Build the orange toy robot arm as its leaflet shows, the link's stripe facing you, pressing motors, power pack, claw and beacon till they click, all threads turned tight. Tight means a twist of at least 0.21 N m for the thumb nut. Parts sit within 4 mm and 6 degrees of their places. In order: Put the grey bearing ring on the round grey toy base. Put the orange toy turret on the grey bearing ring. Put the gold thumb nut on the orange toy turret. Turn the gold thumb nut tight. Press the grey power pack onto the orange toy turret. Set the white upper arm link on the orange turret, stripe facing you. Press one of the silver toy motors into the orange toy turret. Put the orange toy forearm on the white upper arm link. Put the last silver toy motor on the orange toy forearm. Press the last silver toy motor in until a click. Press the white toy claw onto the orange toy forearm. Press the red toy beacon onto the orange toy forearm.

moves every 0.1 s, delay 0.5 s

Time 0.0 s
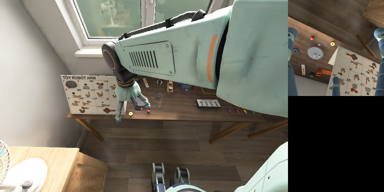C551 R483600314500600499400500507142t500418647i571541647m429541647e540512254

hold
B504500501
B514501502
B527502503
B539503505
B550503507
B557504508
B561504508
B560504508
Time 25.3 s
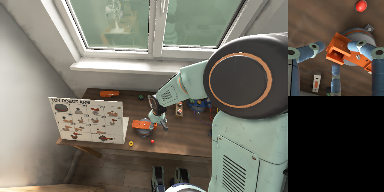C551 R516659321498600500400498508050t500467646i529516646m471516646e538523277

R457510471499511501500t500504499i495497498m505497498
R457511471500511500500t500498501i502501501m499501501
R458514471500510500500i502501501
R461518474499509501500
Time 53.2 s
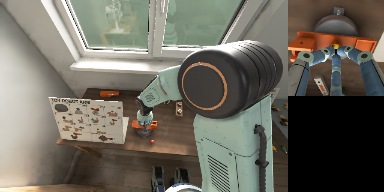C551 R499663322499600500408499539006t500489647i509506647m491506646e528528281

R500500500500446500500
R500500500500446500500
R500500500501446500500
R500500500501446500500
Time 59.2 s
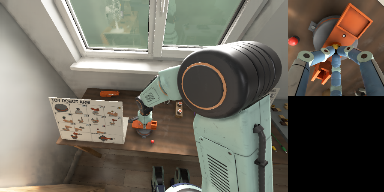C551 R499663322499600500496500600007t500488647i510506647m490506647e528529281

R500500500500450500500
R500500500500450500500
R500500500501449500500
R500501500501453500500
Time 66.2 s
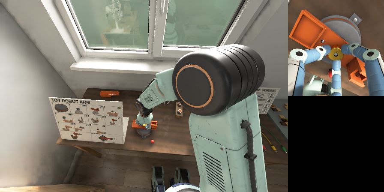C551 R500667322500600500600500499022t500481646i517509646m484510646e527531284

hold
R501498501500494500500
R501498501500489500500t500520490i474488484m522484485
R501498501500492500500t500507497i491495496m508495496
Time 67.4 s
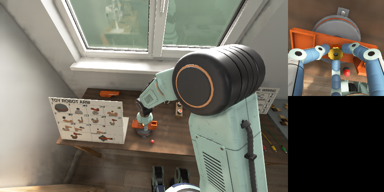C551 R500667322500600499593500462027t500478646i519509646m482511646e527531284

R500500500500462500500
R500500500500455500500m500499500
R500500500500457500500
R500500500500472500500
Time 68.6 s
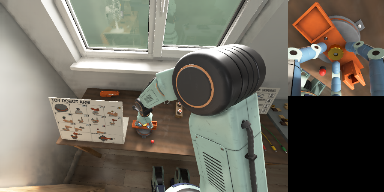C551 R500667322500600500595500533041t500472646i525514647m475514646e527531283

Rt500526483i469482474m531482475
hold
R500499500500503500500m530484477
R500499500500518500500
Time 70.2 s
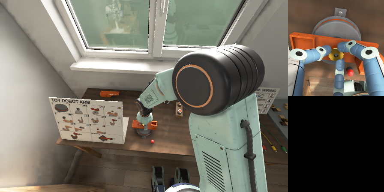C551 R500667322500600499588500453021t500482645i518501644m489516644e527531284

R500498499500486500500t500506497i491498496m507492496
Rt500499500i502498500m502502500
Rt500497500i504500500m500503500
R500499499t500496500i504501500m498503500
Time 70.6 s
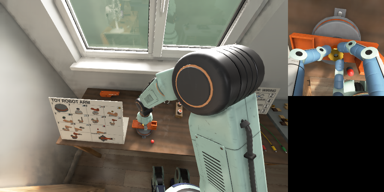C551 R500667322500600499589500454021t500482645i518501644m488515644e527531284

R500500500500499500500t500493500i506507500m493501500
R500500500t500494501i505510501m492499501
Ri503509501m493498501
R500500500500497500500i500505501
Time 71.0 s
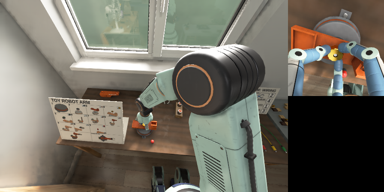C551 R500667322500600499596500471024t500480645i518503645m486515645e527531284

R500500500500483500500m497499501
R500500500500468500500i500501501
R500500500501461500500
R500500500501462500500
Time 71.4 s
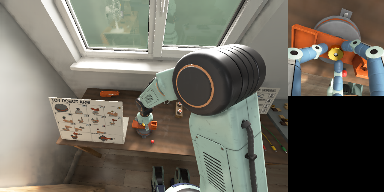C551 R500667322500600499596500472036t500473645i524508645m480516646e527531283

R500500500500477500500
hold
R500500500500499500500
Rt500505501i494497500m506496500
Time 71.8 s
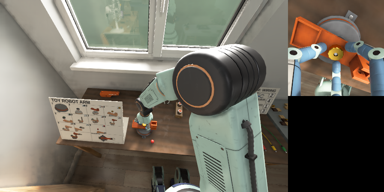C551 R500667322500600499600500497040t500472646i525514646m476515647e527531283

Rt500511501i489494500m511493500
Rt500512500i489494500m511493500
Rt500504498i496498498m505497498
Rt500510494i487493492m514492491
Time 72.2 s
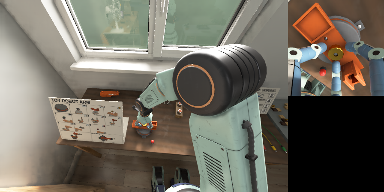C551 R500667322500600500595500532041t500472646i525514647m476515647e527531283

Rt500518489i477487484m525486483
R500500500500501500500t500520489i475486483m526484482
R500499500500506500500t500518491i477487486m524485485
R500499500500512500500i478487486m523485485
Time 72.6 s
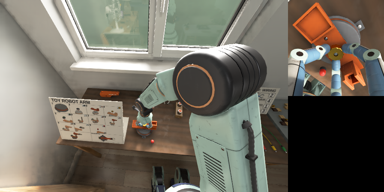C551 R500667322500600500594500533025t500480648i518510648m482511648e527531283

R500499500500515500500t500520489i474486483m526483482
R500499501500515500500t500523487i471485479m528480478
R500499501500515500500t500525485i467485476m529478476
R500499501500515500500i466486476
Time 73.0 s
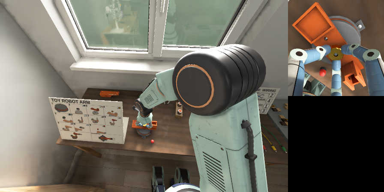C551 R500667322500600500595500533023t500481646i517509646m484510646e527531283

R500499502500515500500i465487476m527478477
R500499502500516500500i464489476m525477477
R500499503500516500500
R501499503500516500500
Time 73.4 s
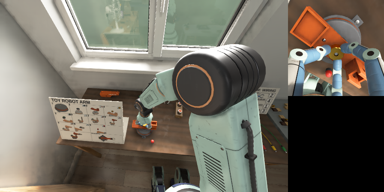C551 R500667322500600500599500513022t500481646i519507646m486512646e527531284

R501498503501516500500i462490476m524476478
R501498503501516500500
R501499503500516500500i461492475m523476478
R501499503500515500500
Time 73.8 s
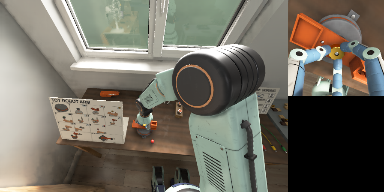C551 R500667322500600499600500491022t500481645i520505646m488511645e527531284

R502499502500510500500t501525486m524474478
Rt501524486i464495477m526472476
hold
Rt501524486i464497477m526471476
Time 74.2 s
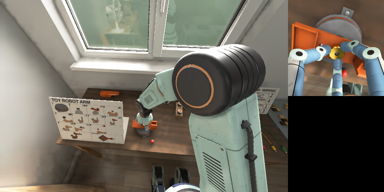C551 R500667322500600500595500470022t500481645i521505646m488511645e527531284

R501499499500499500500
R500499499500492500500
R500499499500485500500t501519490i470495482m523478481
R501499499500488500500t500507497i490498496m508492496
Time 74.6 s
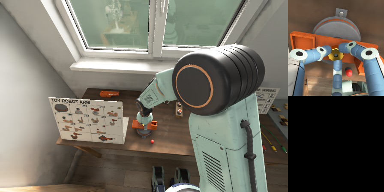C551 R500667322500600500590500457021t500482645i517503645m485513646e527531284

Rt500499500i502499500m501501500
Rt500497500i504500500m500503500
Rt500496500i504502500m498503500
Rt500493500i506507500m494503500
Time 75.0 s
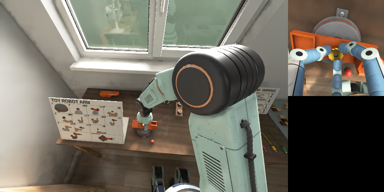C551 R500667322500600499592500462021t500482645i517504645m485512646e527531284

Rt500492501i505508501m493502500
Rt500496501i503506501m495500500
hold
Rt500501500i500502500
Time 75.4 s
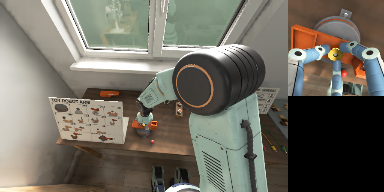C551 R500667322500600499596500471026t500478646i519505646m482513646e527531284

hold
Ri500501500
hold
R500498500
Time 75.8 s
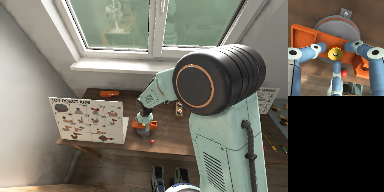C551 R500667322500600499596500472040t500471646i524512646m476515646e527531284

R500486500
R499474501501499500500t500494500i506503500m494503500
R499467507501495500500t500492500i508505500m492504500
R498468514500490500500t500493500
R497480522500486500500
R497494526501484499500
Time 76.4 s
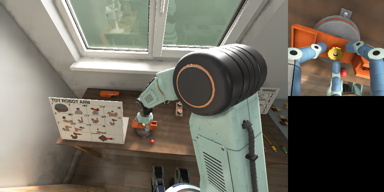C551 R500666322500600499596500472040t500471647i524514646m476514646e527531283

R497501527501483499500
R496502527501482500500
R496502527501482500500
R496501526501483499500
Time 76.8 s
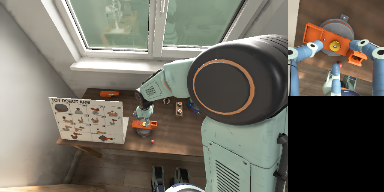C551 R499652327500600501598501482056t500464647i531518646m469518646e531525277

R497501526501483499500
R497502527501483500500
R496502527502483500500
R496501526502482500500
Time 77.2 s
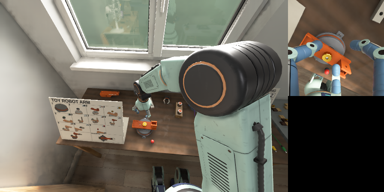C551 R498652337500600501600500505058t500463647i532519646m468518646e529529282

R496501526501482499500
R497501527501483499500
R497502527502483499500
R496502527502483499500
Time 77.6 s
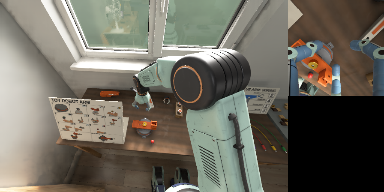C551 R496653349500600502595499531058t500463647i532519646m468518646e528535288

R496501526501483499500
R496501526501482499500
R496502526502483500500
R496502527502483499500
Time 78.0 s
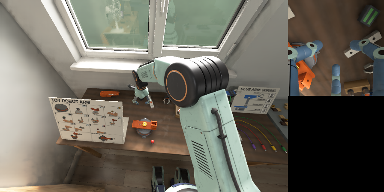C551 R494654363500600504581498559058t500463647i532519646m468518646e526542294

R497505527501483499500
R497511525501484499500
R498520519501489499500
R498525511501494500500
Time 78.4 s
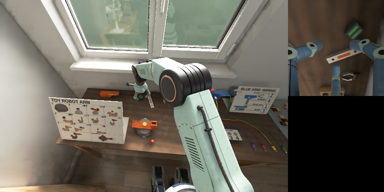C551 R493654374500600506562496578058t500463647i532519646m468518646e524550299

R499517505
hold
hold
hold
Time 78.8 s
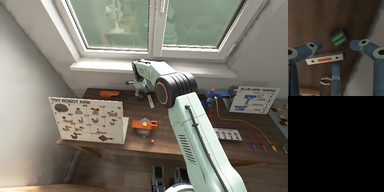C551 R491658385500600507541494591058t500463647i532519646m468518646e522562305

R500508501
R500517502501500499500
R499520502
R499518501
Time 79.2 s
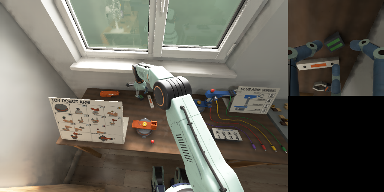C551 R491664388500600507538493592058t500463647i532519646m468518646e521569308

R500517501
R500515502
R500509501
hold
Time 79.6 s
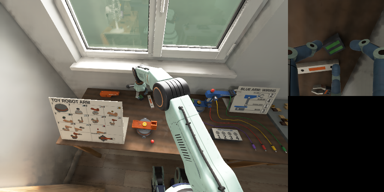C551 R491668388500600508538492592058t500463647i532519646m468518646e521571309

hold
R500500500t500506500i495497500m505497500
Rt500512500i490494500m510494500
Rt500512500i490494500m510494500
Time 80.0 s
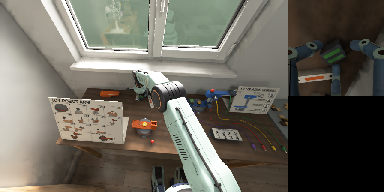C551 R491675389501600508538492592058t500463647i532519646m468518646e520576310

Rt500511500i490494500m510494500
Rt500500499i496498500m499500500
Rt500499499i496498500m499500499
R500501500t500512495i488493494m515491493
Rt500524490i477487486m528484485
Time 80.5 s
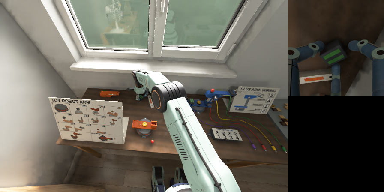C551 R491676389500600508538492592052t500467647i530517646m470517646e520576310

Rt500524489i477486485m529483484
Rt500521491i479488488m525483486
hold
Rm524482486
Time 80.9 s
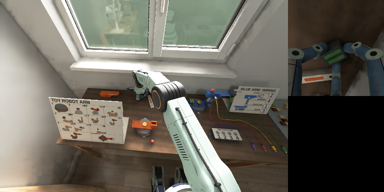C551 R491675389500600508538492592037t500473647i521512647m475515647e520576310

hold
R500498500
R500487499500499500500
R501475497500498500500
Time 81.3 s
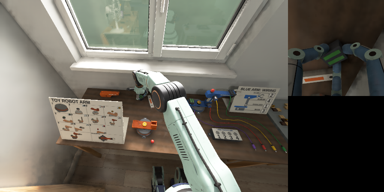C551 R491676389500600508538492592031t500477646i519511645m478515646e520576310

R501473488500492500500
R502478479499486499500i479489488m523481486
R502485476499483499500
R502493475499483499500t500523489i476487486m527479483
R502496475499482499500t500526487i474485483m530478480
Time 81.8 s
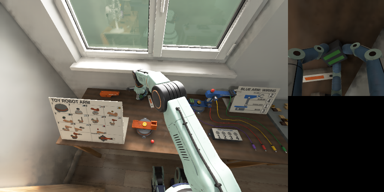C551 R491673388500600508538492592031t500476646i518511645m478515646e520575310

R502496475499482499500t500528485i471484480m533477477
R502496475499483499500
R503496475499483498500i472484481m532476477
R503496474498482498500t500526487i475486484m530478480
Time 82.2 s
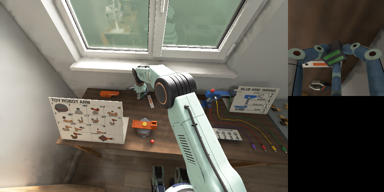C551 R491664382500600508524492597031t500476646i518511645m478514646e522561305

R502497474498482499500t500527486i474485483m531477479
R502496474499482500500t500528485i472484481m532476477
R502496475499482499500t500526487i475486484m530478480
R502496476499483499500t500521490i481489489m524481486
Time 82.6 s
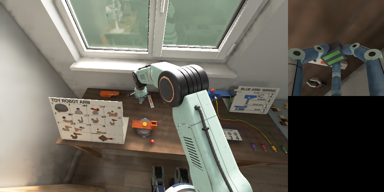C551 R492662370499600507494493600030t500477646i517510645m478514646e524551300

R502496476498483499500
R501496477498482499500
R500496479499482500500t499522489i480488488m526480484
R499496481499483500500t499521490i482489489m524480485
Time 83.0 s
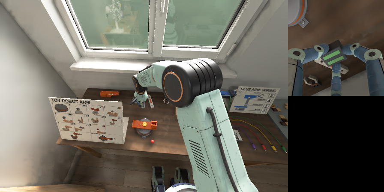C551 R494661358499600506466494594030t500476646i517510645m478514646e525543294

R499496483499483499500t499521490
R498496484499482499500t499521490
R497497486499482500500
R496497487499483500500t499521490i482489490
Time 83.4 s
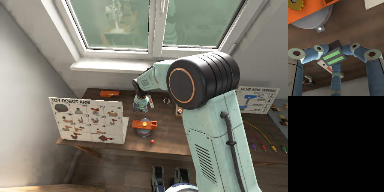C551 R494659347499600504442496581031t500476646i517511645m477513646e526537289

R496496489499483500500t499521490
R495496490499483500500t499521490
R494496491499482500500t499521490i483489490
R494496491499482500500t499522490
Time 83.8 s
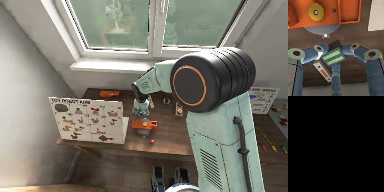C551 R494657340498600503424497565031t500476646i517511645m477513646e527533285

R495496491499483500500t499522490
R495496491500483501500t499524488i480487488m528479482
R494496491500482501500t499527486i477485485m531477479
R494496491499482500500t499529484i474484482m534476476
